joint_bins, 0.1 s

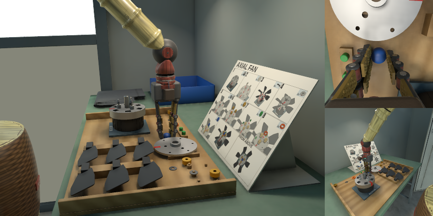R joints 2 24 29 83 0 44 86, 643 -23 34, -1 0 -100, -100 -3 1, 27. Torso joints 146. Base. Camera 416 -909 387, 23 93 -28, 97 -24 -3

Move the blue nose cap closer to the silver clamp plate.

128 128 128 128 128 128 128 82 128 128 128 128
